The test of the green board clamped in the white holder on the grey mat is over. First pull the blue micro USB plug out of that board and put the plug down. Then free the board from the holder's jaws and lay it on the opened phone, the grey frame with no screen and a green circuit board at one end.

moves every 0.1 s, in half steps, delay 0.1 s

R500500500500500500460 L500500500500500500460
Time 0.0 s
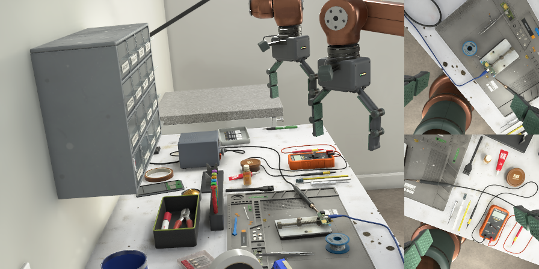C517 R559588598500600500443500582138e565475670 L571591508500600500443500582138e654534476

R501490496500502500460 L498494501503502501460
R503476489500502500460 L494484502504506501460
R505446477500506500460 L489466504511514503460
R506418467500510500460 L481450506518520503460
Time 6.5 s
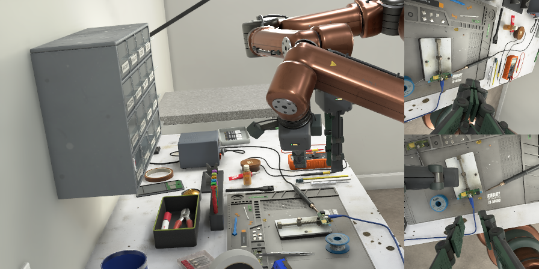C517 R569608521500600500498500600030e540546603 L548605516516575564518434573000e625577473

R500550500e490554495 L502550499e495564491
R501550502e488554495 L502550499e495564491
R501550502e488554495 L500548500e495564491
R501550502e487556494 L500550500e493566492
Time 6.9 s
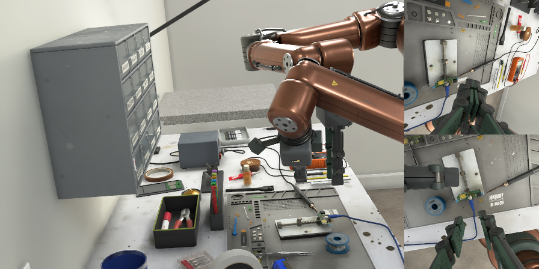C517 R569615521500600500498500600030e539553603 L548612516516576564518434573000e625585472

R500552500e487558494 L500552500e493568492
R500550500e487558494 L502550499e494568489
R502546499e487556492 L503546501e494566489
R502538499e485552492 L503538501e492562488
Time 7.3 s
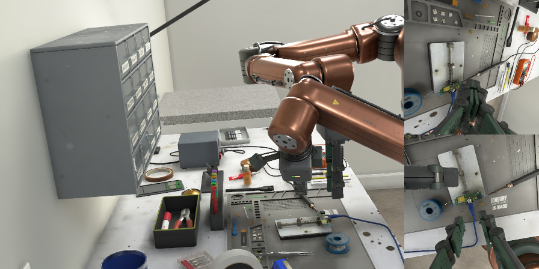C517 R569623521500600500498500600030e537562602 L548620516516576564518434573000e624596471

R502528499e487542494 L501528502e491550490
R500520500e492530494 L500518500e494534494
Le497516497
R503504501 L503502501
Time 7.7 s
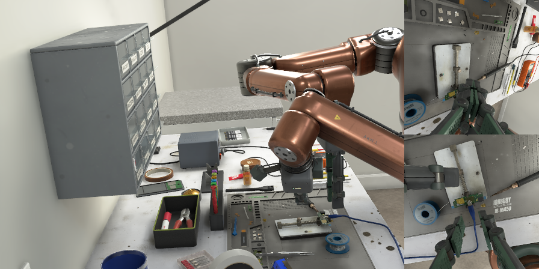C517 R569628521500600500498500600030e535569601 L548626516516576564518434573000e623605469

hold
hold
hold
hold
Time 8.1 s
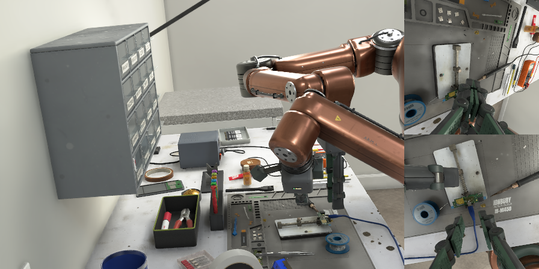C517 R569629521500600500498500600030e535570601 L549626517516576564518434573000e623605469

hold
R501510502 L487510506e494488496
R501522502 L474522510e487474494
R501532502 L459540517500502500500e478458497
R500534500 L451552518e474456510
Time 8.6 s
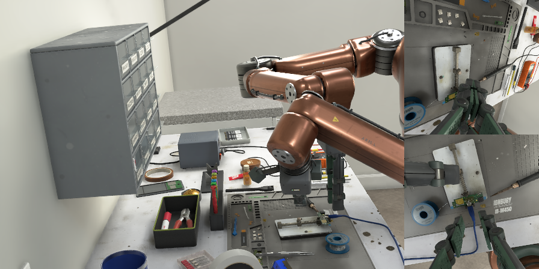C517 R569631521500600500498500600030e535571601 L546628518516575564518434573000e621602468

R502534499 L462556512e480474515
R502532499 L477552507e492494515
R503524501 L492544502
R500514500500500500470 L498534501
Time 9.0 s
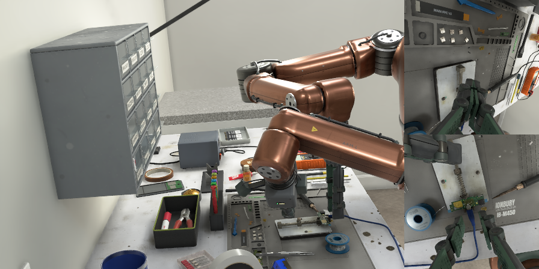C517 R569636521500600500498500600030e535574601 L541636520517575564518434573000e618599471

L500530500
R502502499 L500532500
R506502500 L500534500
R513502500
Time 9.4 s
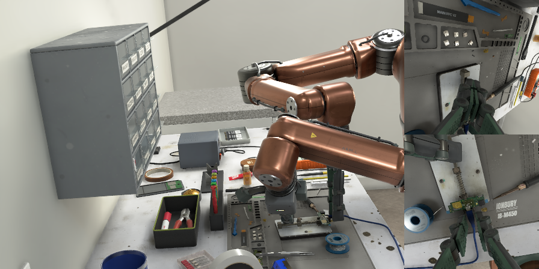C517 R569637521500600500498500600014e535574601 L540638520516575564519434573000e618599471

R521502500500500500500
R527502500
R521500500
R517500501
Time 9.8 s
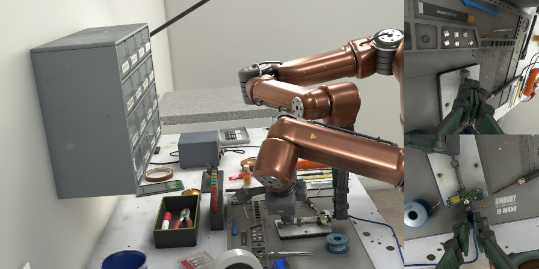C517 R572637521500600500498500600010e535575600 L540638520516575565519433572000e618599471

R513500500
hold
hold
hold
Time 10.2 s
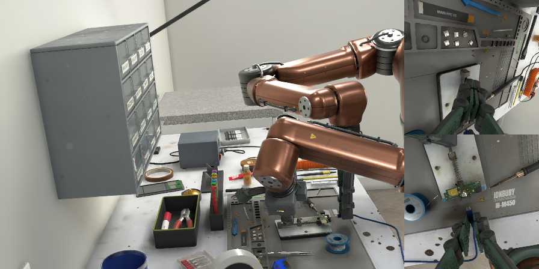C517 R575637521500600500498500600010e536575599 L540638520516574565519433572000e618599471

hold
hold
hold
R494502500
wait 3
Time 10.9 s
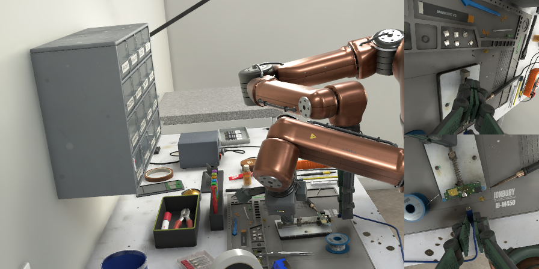C517 R575637521500600500498500600010e536575599 L540638520516574565519433572000e618599471

hold
R497512499501500496500
R496522499499500490500
R496530499500500485500
R496530499500500485500
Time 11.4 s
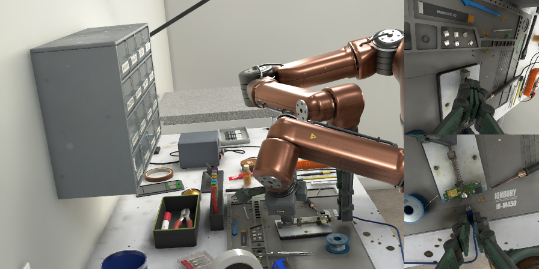C517 R575639521502600500498500600010e536576599 L540638520516574565519433572000e618599471

R497522499501500489500
R497514499500500494512
hold
hold
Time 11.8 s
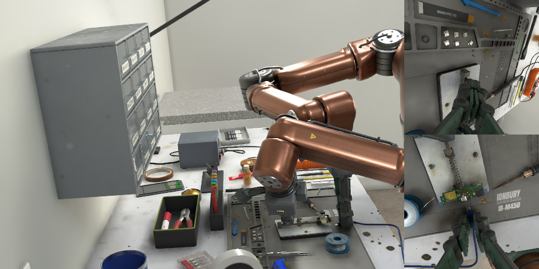C517 R575643521508600500498500600017e536579602 L540638520516574565519433572000e618599471

hold
R496502501500500500540
R496494499499500504540
R494482500499500511540
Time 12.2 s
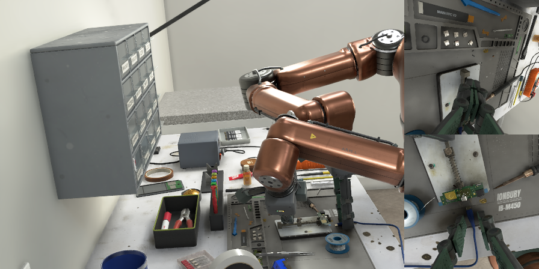C517 R574642521508600500498500600028e536579602 L540638520516574565519433572000e618599471

R491468499500500519540
R489456499500500525540
R487452500501500529540
R483454499499500530533
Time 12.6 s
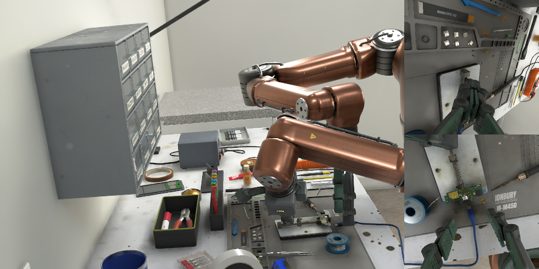C517 R573636521496600500498500600068e535574598 L540638520516575565519433572000e618599471

R474466498499500530500
R463478497499500530500
R456490495501500529500
R453498496501500529500
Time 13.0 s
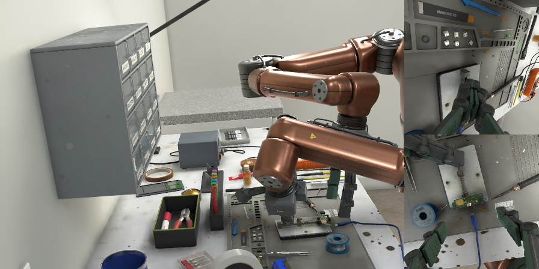C517 R570631521481598499498500600092e535569595 L540638520516575565519433572000e618599471

R457502497500500525500
R464502499500500521500
R477502499500500513500
hold
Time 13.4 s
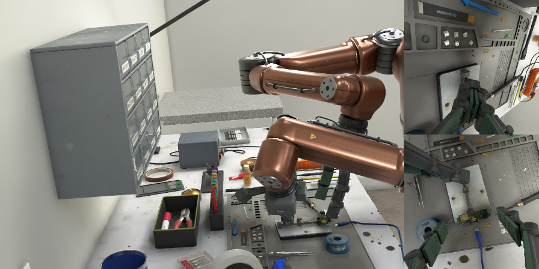C517 R563631521467595499498500600092e535566593 L540638520516575565519433572000e618599471

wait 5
R497504499
hold
hold
R496516499
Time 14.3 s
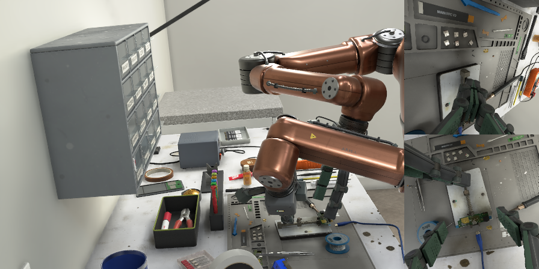C517 R563631521466594499498500600092e535566592 L540638520516575565519433572000e618599471

R496526501
R496536501500500500500
R498536501
R497528499
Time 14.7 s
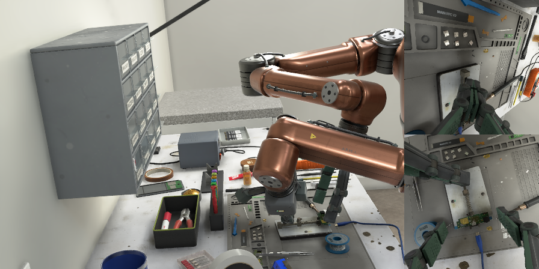C517 R562634521466594500498500600092e535567593 L540638520516575565519433572000e618599471

R497518499
hold
hold
R497504499500500500473
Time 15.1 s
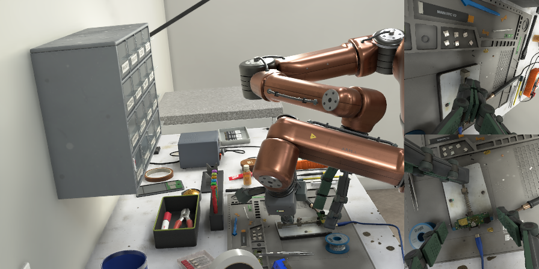C517 R562638521466594499498500600092e535569592 L540638520516575565519433572000e618599471

hold
hold
hold
hold
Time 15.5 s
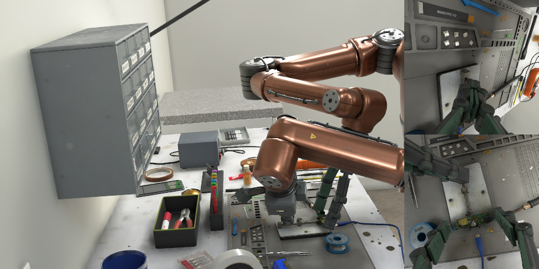C517 R562638521465594499498500600075e535569592 L540638520516575565519433572000e618599471

hold
hold
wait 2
R492502501
R485502500499500498500
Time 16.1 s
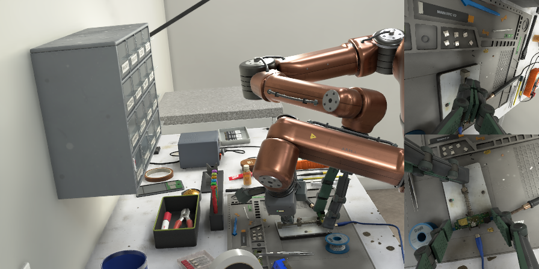C517 R562638521465594499498500600074e535569592 L540638520516575565519433572000e618599471

R483500499499500492500
R483500499501500483500
R485498499501500470500
R485498499502500460500
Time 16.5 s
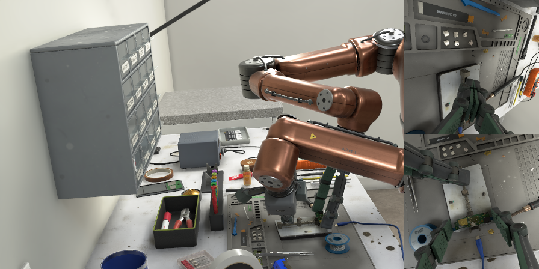C517 R561638521470596499498500600074e535569596 L540638520516575565519433572000e618599471

R487496500501500451500
R492496501501500449500
R500498500500500460500
R508498499500500473500
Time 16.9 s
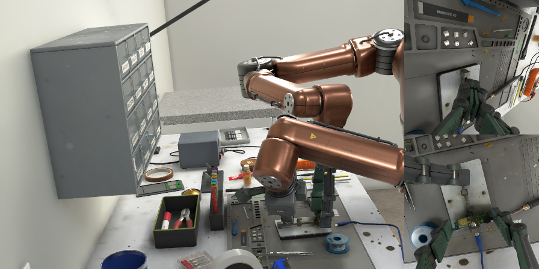C517 R560637521493600500497500600074e535571602 L540638520516575565519433572000e618599471

R515498500500500485500
R517494501
R515482500
R513470500
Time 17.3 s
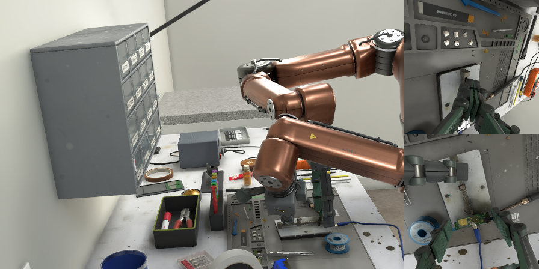C517 R562637521505600500498500600074e535573604 L540638520516574565519433572000e618599471

R506464500
R500466500
R498476501
hold
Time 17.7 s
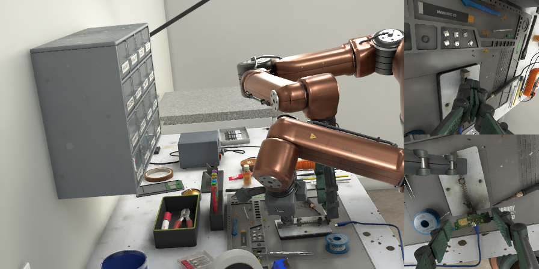C517 R564631521505600500497501600074e535570604 L540638520516575565519433572000e618599471

hold
hold
hold
R488496510503504501500 L500518500
R476486524503506501500 L500500500
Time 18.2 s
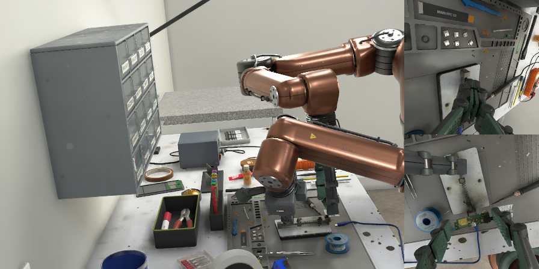C517 R564630521505600500497500600074e535570604 L540638520516575565519433572000e618599471

R458472547502510506500 L499472496e501488485
R444458568502512508500 L498440486498498501540e498464469
R433448586503516510500 L493408464499500503540e492434461
R426444595504518511500 L488398443499500503540e488410456
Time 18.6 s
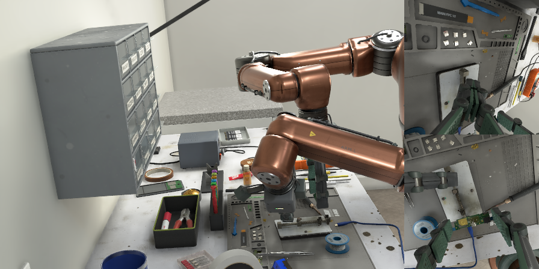C517 R557625529502600501503499600074e535564614 L540633519516575564518434573002e618595468

R419450602506520511500 L483402426500500500540e487404466
R413458601506520513500 L481412422500500500536e484410478
R411466602506518513500 L486428435
R406476601504518513500 L491446452
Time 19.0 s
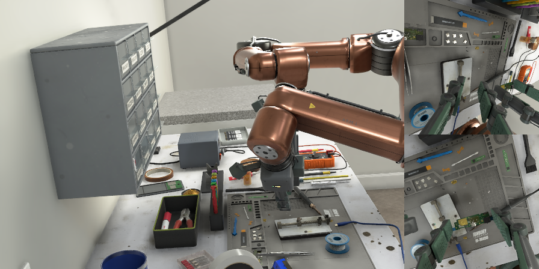C517 R544617545496600503514498599074e538557631 L537618508516576564518434573036e615580463

R405486602504518513500 L496470474
R400494601504518511500
R400498599504518511500
R398498600504518511500
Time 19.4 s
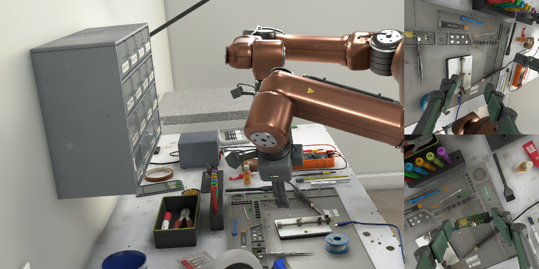C517 R531614559490599505523497597074e543553642 L536612503516576564519435573050e614577463

R400498599504518513500
R399498597504518513500
R399500597504518513500
R399500597504518511500
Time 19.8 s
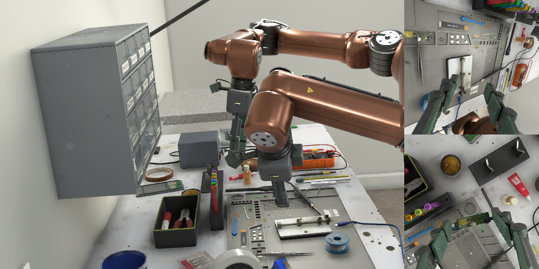C517 R514614576485599508533497595074e549549653 L536612503516576564519435573050e614576463

R396504596504518511500
R393510593504518513500
R390522582504518513500e507496508
R387536568504518513500e494512496
